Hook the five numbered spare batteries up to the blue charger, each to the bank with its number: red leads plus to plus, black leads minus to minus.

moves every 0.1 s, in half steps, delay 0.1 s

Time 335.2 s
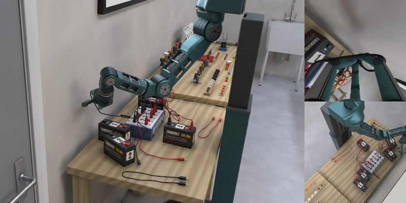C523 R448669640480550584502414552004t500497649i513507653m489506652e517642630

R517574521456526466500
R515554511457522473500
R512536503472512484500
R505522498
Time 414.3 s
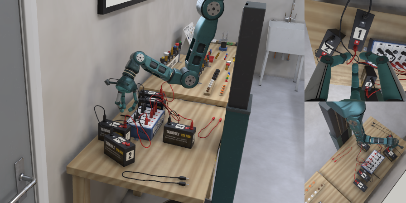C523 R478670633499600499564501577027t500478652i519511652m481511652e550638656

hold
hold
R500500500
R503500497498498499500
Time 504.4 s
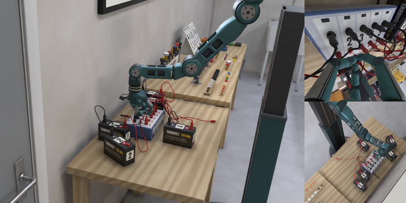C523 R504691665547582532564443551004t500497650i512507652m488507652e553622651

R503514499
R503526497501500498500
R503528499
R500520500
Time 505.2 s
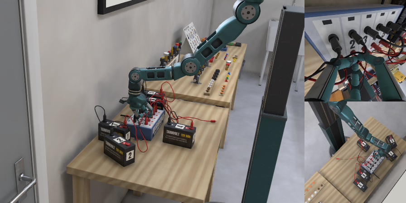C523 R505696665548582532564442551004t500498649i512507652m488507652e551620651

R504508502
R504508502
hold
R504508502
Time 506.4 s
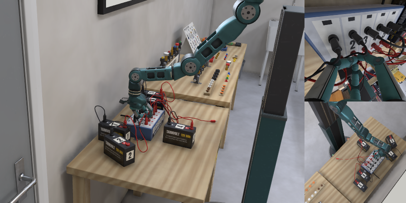C523 R505697665548582532564442551003t500498649i512507652m488507652e551620651

R504506502
hold
R504508502
R504510502
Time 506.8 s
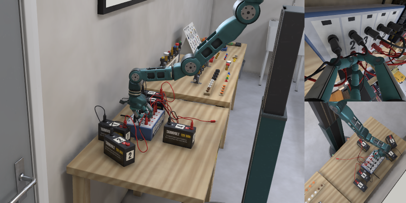C523 R505697665548582532564443551003t500498649i512507652m488507652e551620651

hold
hold
R502500501
R504500502t500502498i487492492m513492492
Rt500493501i495497496m505497496
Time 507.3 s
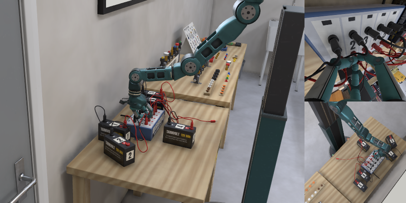C523 R505697665548582532564442551003t500498649i512507652m488507652e551620651

R502500501497502501500t500484503i503502500m497502500
R502494501490502513500t500483504i505503501m495503501
R505486504484504528500t500485503m494503501
R508482506478506536500t500490502
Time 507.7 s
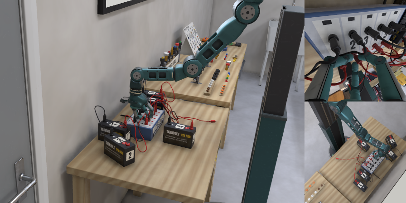C523 R505696665540588526570452553020t500481652i516509652m484509653e559626652

R512478507474506543500t500493501m498501500
R513478510471506546500
R515478511470506548500t500502500m501500500
R513480510475506542500t500505499
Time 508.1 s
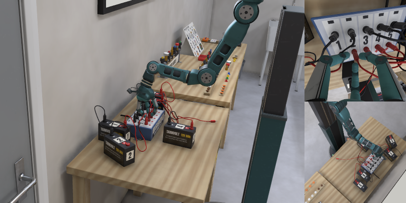C523 R507692666511599506582488556027t500475653i517510653m482510653e578635655

R508490506485504524500
hold
R498500499500500500500
hold
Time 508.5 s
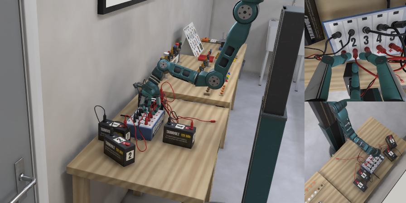C523 R508690667500600499583501555023t500480652i517510653m483510653e584637654

hold
Rt500504500i496497500m504498500
R501500503t500505500i495497500m505497500
Rt500505500
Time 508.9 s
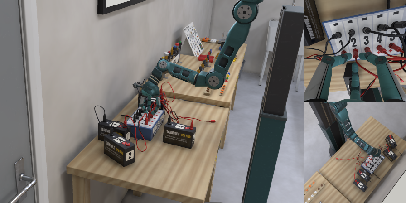C523 R507690667500600500583500555020t500482652i516509653m484509653e584637654

Rt500505500i495497500m505497500
Rt500505500i495497500m505497500
Rt500505500i495497500m505497500
R502500501t500505500i494497499m505497499
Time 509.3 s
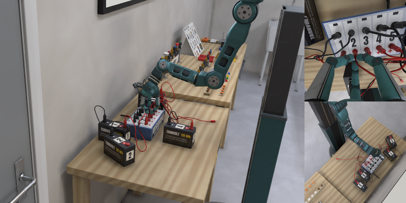C523 R507690667500600500583500555005t500489652i509505653m491505653e584636654

R502502501t500505500i494497499m505497499
R500506500t500505500i494497499m505497499
R498512499t500505500i498499499m506497499
R499518497t500506500m503499499
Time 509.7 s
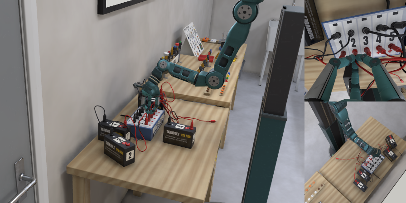C523 R507690667500600500583500555001t500492654i508505654m492505654e584636655

R499524497t500504498i494497497m505497497
R499526497t500507496i489494495m510494495
R500526500t500510494i485491492m514492492
R500520500t500511494i485491491m515491491
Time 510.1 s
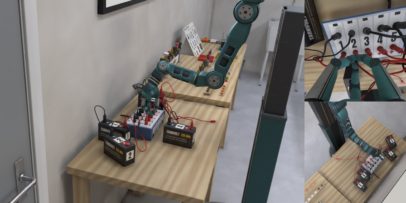C523 R507692667499600500583500555000t500494653i507504653m492505653e584636655

hold
Ri486492492m515491492
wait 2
R502520501
R502524501
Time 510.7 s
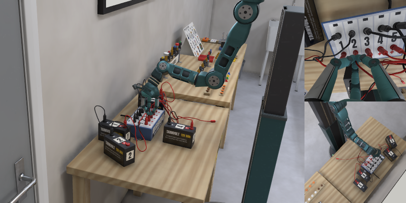C523 R507692667499600500583501555000t500494653i506504653m492505653e584636655

R503528499
hold
R504530500
hold
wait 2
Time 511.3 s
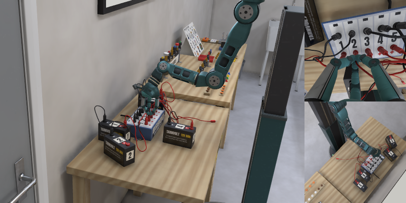C523 R507692667499600500583501555000t500494653i506504653m492505653e584636655

R497504501501500498500t500509495i488493493m514492493
R500504500500500500500t500501497i496498496m506497496
Rt500491499i507504498m495503498
R502502501t500486499i512507499m490506499
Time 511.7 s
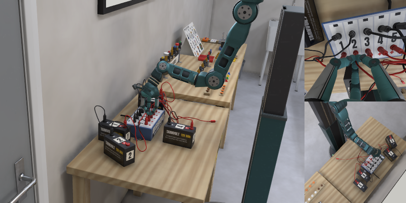C523 R507692667499600500583501555001t500492652i507504652m491505652e584637654

R503494499t500486501i513507500m489507500
R501484498t500492501
R500466500i504502501m496502501
R500450500
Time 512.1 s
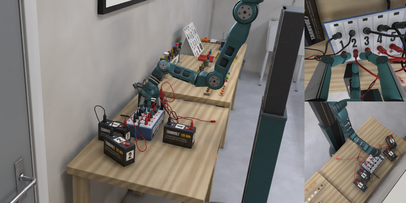C523 R507689666499600500583501555027t500479653i519511652m481511652e585637654

R500430500
R504418502503502499500i499499500m501500500
R523424512509512500500
R548440525516526498500
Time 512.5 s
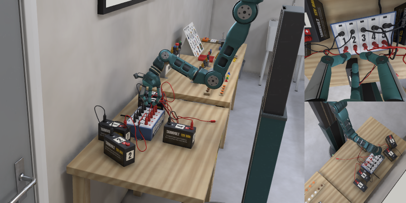C523 R509673668498600503585500552027t500478653i519511653m481511653e584636654

R573462538519534497500
R587476545520538498500
R596488551521540496500
R595494552521540496500
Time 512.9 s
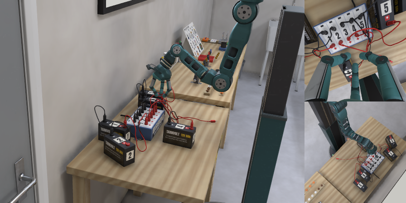C523 R523668675501599515595494532026t500478653i518511653m481511653e592638652

R592500553522538494500
R592504553520538494500
R592510553521540492500
R590518553519540491500
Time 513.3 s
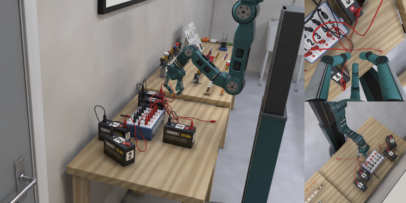C523 R545668688512595528599488499026t500478653i518511653m481511653e609639645

R588530547516536489500
R588544543514534489500
R584558537513530486500
R580566531511526485500
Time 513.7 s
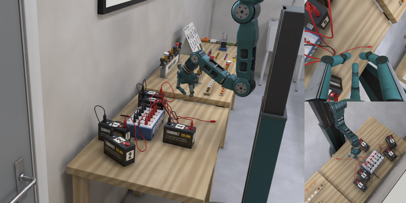C523 R564676697527591532594481473026t500478653i518511653m481511653e618638639

R577572525508524486500
R575576522507522488500
R572580520507520488500
R568582519507518488500
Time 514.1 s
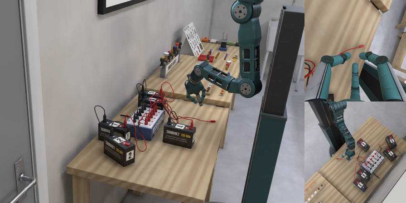C523 R578689702539586532588475459026t500478653i518511653m481511653e621637634

R566582520507518488500
R563580521507516488500
R549562517506512492500
R532542512504508495500
